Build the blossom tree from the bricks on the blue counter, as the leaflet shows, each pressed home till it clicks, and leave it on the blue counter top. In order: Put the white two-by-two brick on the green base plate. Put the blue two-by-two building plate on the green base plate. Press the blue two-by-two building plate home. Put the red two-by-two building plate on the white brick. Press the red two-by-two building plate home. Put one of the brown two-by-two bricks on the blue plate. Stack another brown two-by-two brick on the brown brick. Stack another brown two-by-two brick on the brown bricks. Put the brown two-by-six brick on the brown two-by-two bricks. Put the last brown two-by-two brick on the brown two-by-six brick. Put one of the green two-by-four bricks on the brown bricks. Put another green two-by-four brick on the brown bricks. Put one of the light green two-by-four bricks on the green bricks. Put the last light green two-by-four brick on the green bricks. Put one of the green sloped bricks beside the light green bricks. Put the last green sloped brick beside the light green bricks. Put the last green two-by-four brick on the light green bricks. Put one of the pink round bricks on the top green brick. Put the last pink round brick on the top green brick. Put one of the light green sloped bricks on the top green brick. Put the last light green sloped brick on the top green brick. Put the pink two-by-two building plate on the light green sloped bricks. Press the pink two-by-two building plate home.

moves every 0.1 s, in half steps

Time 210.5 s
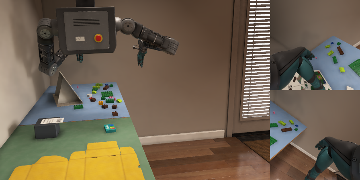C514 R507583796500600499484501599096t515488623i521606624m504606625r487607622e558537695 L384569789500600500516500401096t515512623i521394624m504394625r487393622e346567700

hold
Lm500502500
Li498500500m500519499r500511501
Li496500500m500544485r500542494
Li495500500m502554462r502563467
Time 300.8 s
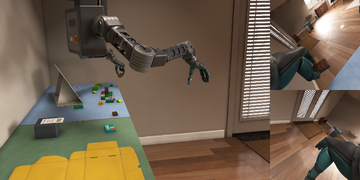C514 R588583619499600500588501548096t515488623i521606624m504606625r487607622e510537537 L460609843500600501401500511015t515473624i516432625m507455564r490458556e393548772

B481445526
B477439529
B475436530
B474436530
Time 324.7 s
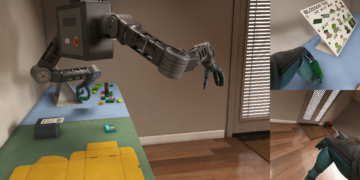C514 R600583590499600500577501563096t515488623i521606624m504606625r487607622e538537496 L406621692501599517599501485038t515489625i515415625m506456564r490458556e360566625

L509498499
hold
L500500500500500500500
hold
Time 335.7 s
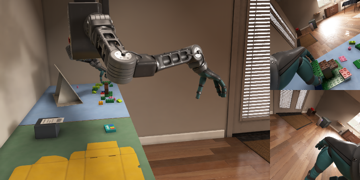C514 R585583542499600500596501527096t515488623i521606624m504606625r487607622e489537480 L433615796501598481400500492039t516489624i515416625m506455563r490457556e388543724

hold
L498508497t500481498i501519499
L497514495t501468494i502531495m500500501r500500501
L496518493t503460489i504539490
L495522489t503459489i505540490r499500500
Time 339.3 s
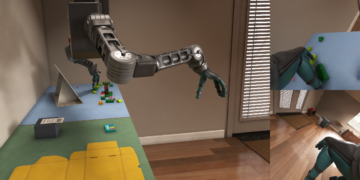C514 R585583541499600500596501527096t515488623i521606624m504606625r487607622e489537480 L404629827481598505477501403056t515502624i515405625m506457574r490460566e386545721

hold
L499502498
hold
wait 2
L495508499
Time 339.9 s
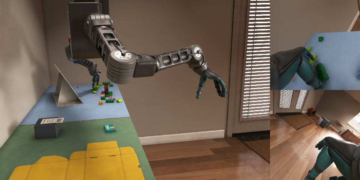C514 R585583541499600500596501527096t515488623i521606624m504606625r487607622e489537480 L404629827481598505477501403056t515502624i515405625m506457574r490460566e386546721

L490518499
L488528500
L491530501500498500500t500494500i500506500
L496526500
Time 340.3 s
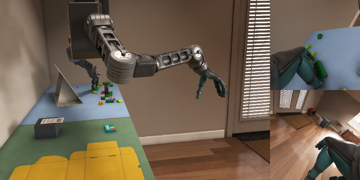C514 R585583541499600500596501527096t515488623i521606624m504606625r487607622e489537480 L402634827481598505478501403051t515499624i515409625m506457574r490460566e388547722

L500520500t500494500i500506500
L500514500t500494500i500506500
L500508500t500494500i500506500
L500504500t500495500i500506500
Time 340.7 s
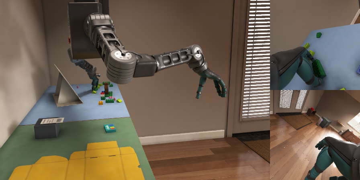C514 R585583541499600500596501527096t515488623i521606624m504606625r487607622e489537480 L402637827481598505478501403041t515492624i515415625m506457574r490460566e391548722

Lt500500501i500501500
Lt501495500i501505500
Lt501489500i501511500m500500497r500500497
Lt501484499i501515499
Lm500500497r500500497
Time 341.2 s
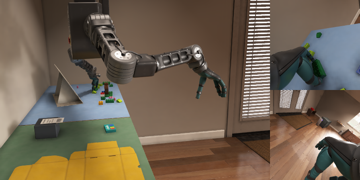C514 R585583541499600500596501527096t515488623i521606624m504606625r487607622e489537480 L402637827481598505478501403039t515491625i515417625m506457572r490460564e391548722

Li501515499m500500497r500500497
Lt501485499m500500497
Lm500500497r500500497
L500484500498502501500
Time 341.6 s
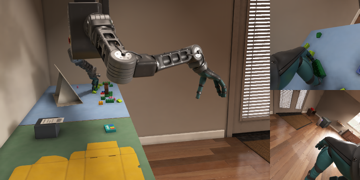C514 R585583541499600500596501527096t515488623i521606624m504606625r487607622e489537480 L402637827481598505478501403039t515491625i515417625m506457568r490460560e391548722

L500458500498506501500m500500497r500499497
L505422492500520500500
L513394478500540500500m500500497r500499498e420448472
L527384456500558500500e420466450
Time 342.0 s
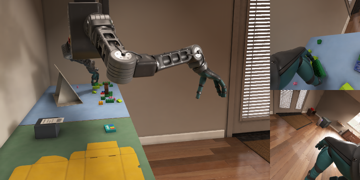C514 R585583541499600500596501527096t515488623i521606624m504606625r487607622e489537480 L403620824481598508460500408039t515491625i515417625m506457564r490459557e380542719

L545390431499570498500m500499498r500499499e438502428
L559412405499576498500e462538418
L569438390497580499500e480550421
L575462382497580499500r500499499e485534437
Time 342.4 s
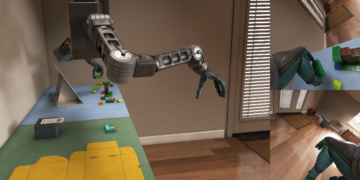C514 R585583541499600500596501527096t515488623i521606624m504606625r487607622e489537480 L416604806488598516420500441039t515491625i515417625m506456563r490458556e371546704

L579476380497578499500e493530446
L577490381497574499500e498526454
L572508388496564498500
L559524413496548498500
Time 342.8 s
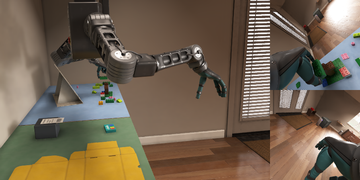C514 R585583541499600500596501527096t515488623i521606624m504606625r487607622e489537480 L431603784496598519401499484039t515491625i515417625m506456563r490457556e370550694

L533538450497528499500
L515538482
L502522496499504498500
L500506500
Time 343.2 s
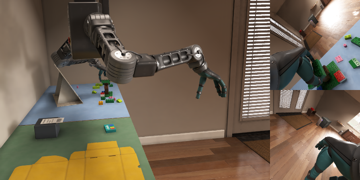C514 R585583541499600500596501527096t515488623i521606624m504606625r487607622e489537480 L434608780498598519400500492039t515491625i515417625m506456563r490457556e370552693

hold
hold
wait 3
L503508501
L503518501497502499500
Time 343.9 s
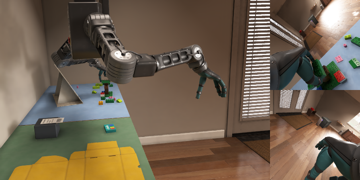C514 R585583541499600500596501527096t515488623i521606624m504606625r487607622e489537480 L434609780499598519400500493039t515491625i515417625m506456563r490457556e371553693

L503526501
L500526500
L501520502t500485499m500499500
L502514503
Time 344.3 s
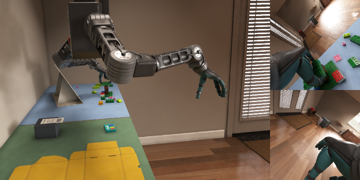C514 R585583541499600500596501527096t515488623i521606624m504606625r487607622e489537480 L434614780499598517400500493040t515491625i515417625m506455563r490457556e372554694

L503510505
L502508503
L501506502
hold
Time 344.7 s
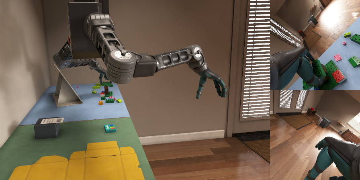C514 R585583541499600500596501527096t515488623i521606624m504606625r487607622e489537480 L435615780499598517400500493040t515491625i515418625m506455563r490457556e373554694

hold
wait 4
L499506498t501474496i503525496m500501501r500500501
L499512498t502461491i504537490
L496516498t503459490i505540489
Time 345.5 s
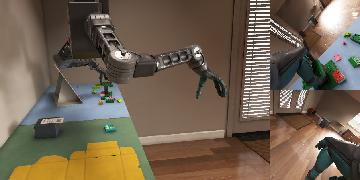C514 R585583542499600500596501527096t515488623i521606624m504606625r487607622e489537480 L435616780499598518400500493038t515490625i514418625m506456564r490457556e373555694

L496520498t503458489i505540488m500500499
L495522496r500500499
L494522494
hold
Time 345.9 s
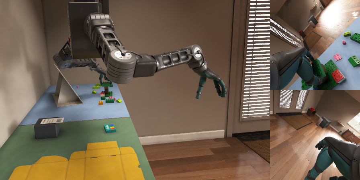C514 R585583542499600500596501527096t515488623i521606624m504606625r487607622e489537480 L435617780500598518400501493038t515490624i515418625m506455563r490457556e373555694

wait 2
L496516498t502478497i502522497
L497510499t500501500i500501500
L500504500t500502500i500498500
L500500500t500504500i500496500
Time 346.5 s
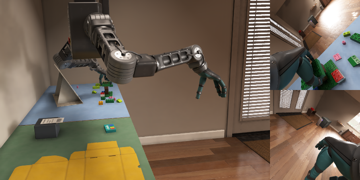C514 R585583541499600500596501527096t515488623i521606624m504606625r487607622e489537480 L435617780499598518400500493042t514492624i515415625m506455563r490457556e373555694

L501496502t500510500i500491500m500501503r500501503
L501492502t500503500i500496500m500501505r500502505
L501474502t500507500i500492500m500500506r500502506
L495454503500498500500i500496500m500500506r500501506
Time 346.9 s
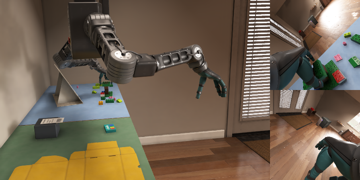C514 R585583541499600500596501527096t515488623i521606624m504606625r487607622e489537480 L435613780499598518400500493054t514500624i515407625m506456568r490459561e373554694

L472438519496492500500t500503500m500500506r500501505
L445438540488486500500t501500500
L418456562485482498500r500500502
L405480572483478499500m500500501
